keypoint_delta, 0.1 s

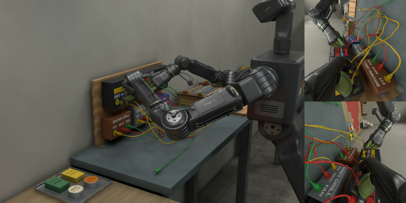R -16 452 1698, -61 71 35, -51 -1 -86, 3, tips 18 34 106, 19 58 108, 7 45 63, -10 43 56, -22 41 51. L -127 453 1525, -60 70 39, -54 0 -84, 3, tips 18 -34 106, 18 -59 107, 7 -45 63, -10 -43 56, -22 -41 51. Base. Camera 653, 0 28 96, 100 0 0

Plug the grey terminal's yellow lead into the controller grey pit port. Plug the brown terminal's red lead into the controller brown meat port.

R497502505496501495501501503t501505498i501496498m500500500r500500500l501499501 L493503500502499506497499498t500496498i501504498m500500500r500500500l501500500 B500500500
